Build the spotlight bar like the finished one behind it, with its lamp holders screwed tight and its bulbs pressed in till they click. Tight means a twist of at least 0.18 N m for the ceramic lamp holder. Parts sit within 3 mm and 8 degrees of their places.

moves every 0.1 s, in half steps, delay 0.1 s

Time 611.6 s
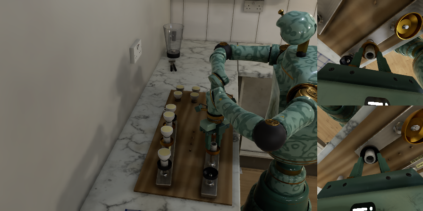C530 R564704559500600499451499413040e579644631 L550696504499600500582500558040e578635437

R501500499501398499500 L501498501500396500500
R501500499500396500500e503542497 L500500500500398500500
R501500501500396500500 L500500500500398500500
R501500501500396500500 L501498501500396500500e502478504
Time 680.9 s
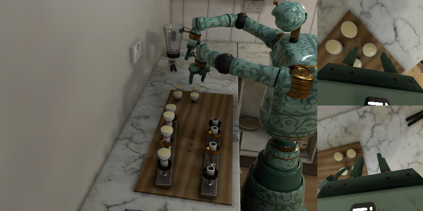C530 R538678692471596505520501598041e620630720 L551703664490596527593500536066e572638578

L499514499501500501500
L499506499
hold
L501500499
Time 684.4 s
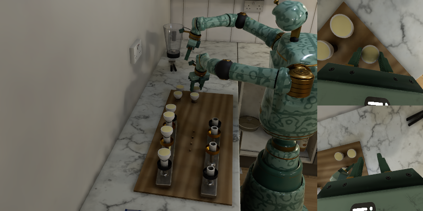C530 R538678691471596505520501598041e620629720 L551715664488595529593500536048e573646579

L501448499
L500424492500492500500
L498412479500484500500e494430478
L499412458500480500500
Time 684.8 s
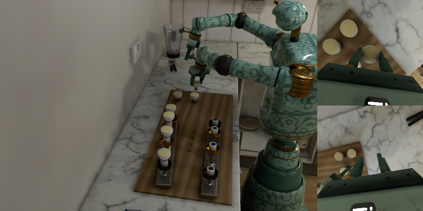C530 R538678691471596505520501598041e620629720 L551702663487595528591500540048e572640577

L500422436500480500500
L499438417500480500500
L499454402499478499500
L500470395500478497500
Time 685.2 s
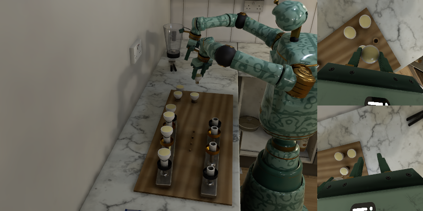C530 R538678691471596505520501598041e620629720 L551687648482595527584501554048e569623564

L502482394500478497500
L502488391499478499500
L500490390499480499500
L502492391499480499500e515470409
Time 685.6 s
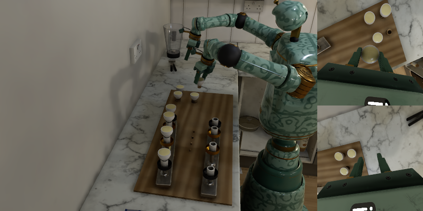C530 R538678691471596505520501598041e620629720 L550683625479595524574500567048e568615543

L502492391499478499500e521474412
L502490391499478499500
L500490392499478499500
L499490391499478499500
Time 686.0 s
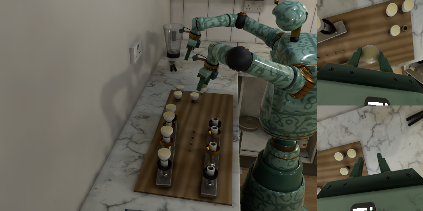C530 R538678691471596505520501598041e620629720 L550680601475595521562499578048e572610522

L502490391499478499500
L502490391499480499500
L502492391499480499500
L502492391499478499500
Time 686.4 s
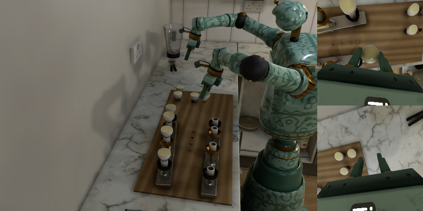C530 R538678691471596505520501598041e620629720 L550678580473595517551499586048e580610501

L500490392499478499500
L500490392499478499500
L502492394499478499500e562550426
L502492391499478499500e564560433
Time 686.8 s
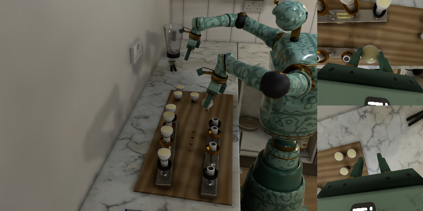C530 R538678691471596505520501598041e620629720 L550676553471595512534498594048e594617482

L502492391497480500500e564566442
L500492392497480500500e561570450
L500492392499478499500
L500496390499478499500
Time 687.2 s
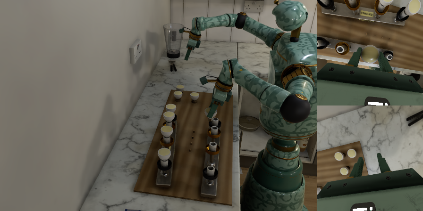C530 R538678691471596505520501598041e620629720 L550674529470595507519498598048e608632469

L500500392500478500500
L499508408497482500500
L501514429497486500500
L500518453499490499500
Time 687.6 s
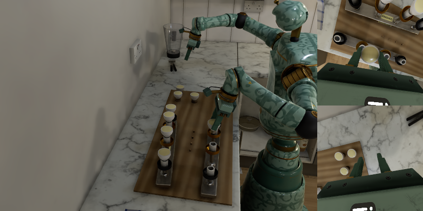C530 R538678691471596505520501598041e620629720 L550674508469595503505498600048e620644463

L499520475499492499500
L501516490
L500510497500498500500
L500504500
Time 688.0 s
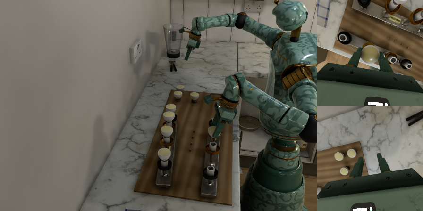C530 R538678691471596505520501598041e620629720 L550678503469595501500499600048e623648463

hold
L503500500
hold
hold
